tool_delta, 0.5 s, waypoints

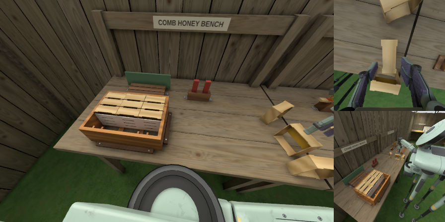R 577 365 224, -1 100 0, 100 1 6, 59. Base. Head 8 49. Camera 519, 0 75 66, 100 0 0

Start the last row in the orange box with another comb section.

R501499540499500500500
